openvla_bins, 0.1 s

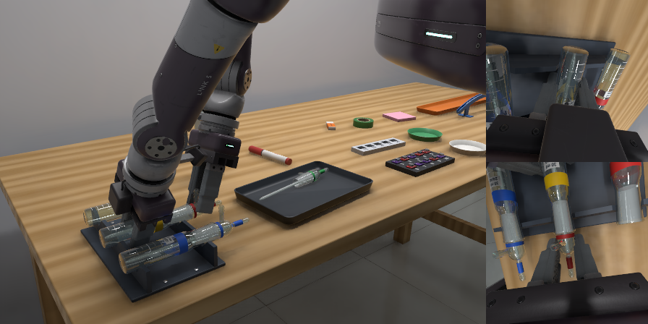R -73 71 745, -22 97 2, -59 -15 80, 23. L -169 106 684, -30 67 68, -51 -72 48, 29. Camera 1183, 0 -93 -36

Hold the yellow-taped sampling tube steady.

128 128 128 128 128 128 137 128 128 128 128 128 128 0
